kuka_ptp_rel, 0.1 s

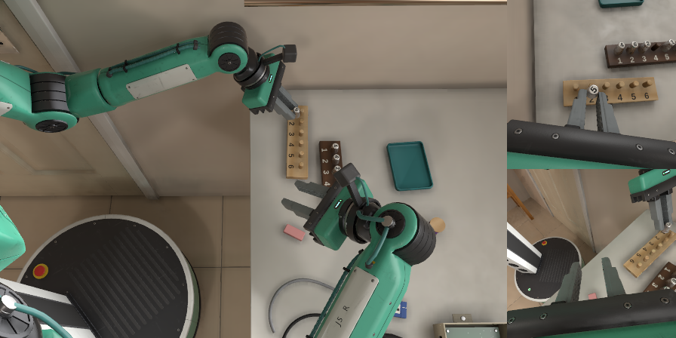R joints 15 46 -12 101 -79 94 -76, 486 -283 159, -15 78 -61, 98 20 1, 30. L joints 27 -8 -31 80 23 -73 156, 641 -119 64, 33 -52 -79, -84 -54 0, 15. Torso joints 720. Camera 270 -414 870, 25 28 -92, 74 -67 0

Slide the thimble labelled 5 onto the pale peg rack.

L: PTP_REL {A1 0.22, A2 -0.33, A3 -0.04, A4 -0.93, A5 -0.12, A6 0.56, A7 -0.13}
L: GRIP(9.8)
